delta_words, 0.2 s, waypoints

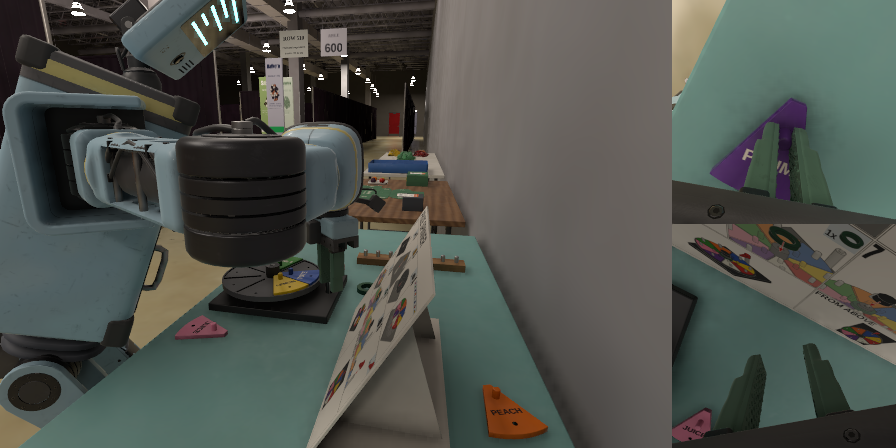R -10 265 586, 1 100 0, 48 0 -88, 32. L -194 407 1117, 0 100 0, 99 0 14, 11. Base. Camera 433, 0 27 96, 100 0 0

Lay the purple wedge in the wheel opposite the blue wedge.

L up 18 close 10 B500500500
